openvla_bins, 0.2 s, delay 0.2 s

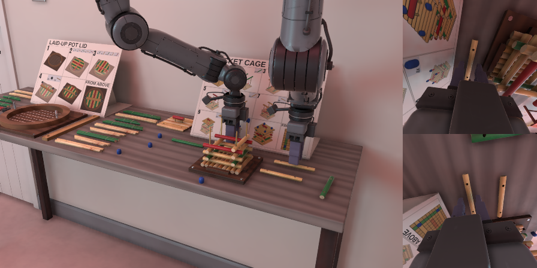R 277 70 1088, -1 93 38, -46 33 -83, 28. L 100 21 1202, -1 93 37, -39 34 -86, 28. Base. Camera 501, 1 -93 -38

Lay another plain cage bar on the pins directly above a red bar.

128 128 128 128 128 128 75 128 134 130 128 128 128 75 128 128 128
